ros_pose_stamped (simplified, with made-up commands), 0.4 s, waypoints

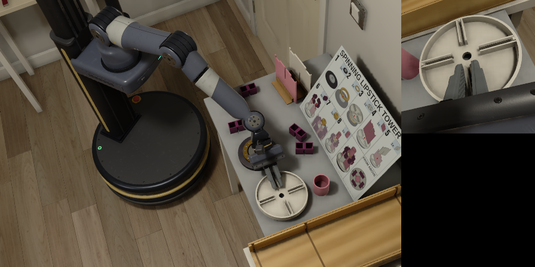R 827 -192 38, 62 -51 -59, -63 -77 0, 13. Base. Camera 1237 -880 1636, -39 39 -83, 85 51 -15
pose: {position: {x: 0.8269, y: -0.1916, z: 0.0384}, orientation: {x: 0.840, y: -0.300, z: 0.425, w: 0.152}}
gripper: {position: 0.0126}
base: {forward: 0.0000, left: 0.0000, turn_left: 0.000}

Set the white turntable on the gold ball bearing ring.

pose: {position: {x: 0.7674, y: -0.1471, z: 0.0833}, orientation: {x: 0.837, y: -0.303, z: 0.429, w: 0.154}}
gripper: {position: 0.0000}
